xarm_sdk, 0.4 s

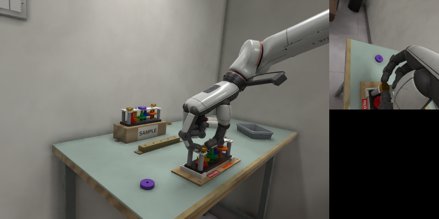R 400 325 875, 0 1 -100, -9 100 1, 5, tips 16 48 154, 31 85 157, 9 63 102, -14 58 91, -30 57 82. Base. Camera -83 515 1065, 97 -16 -17, -15 -99 7
arm.set_servo_cartesian([399.5, 325.4, 875.0, 179.5, 0.2, -174.8])
arm.set_gripper_position(32)
arm.move_thumb(16.4, 47.9, 154.3)
arm.move_index(30.8, 85.3, 156.5)
arm.move_middle(8.8, 63.2, 101.6)
arm.move_ring(-14.0, 58.3, 91.3)
arm.move_little(-30.0, 56.7, 82.0)
base.move(0.0, 0.0, 0.0)

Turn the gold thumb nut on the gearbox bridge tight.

arm.set_servo_cartesian([399.6, 325.1, 874.9, 179.5, 0.2, -174.8])
arm.set_gripper_position(53)
arm.move_thumb(23.8, 44.3, 154.2)
arm.move_index(24.6, 89.1, 156.5)
arm.move_middle(8.8, 63.2, 101.3)
arm.move_ring(-14.1, 58.3, 91.0)
arm.move_little(-29.9, 56.8, 81.5)
base.move(0.1, 0.0, 0.0)
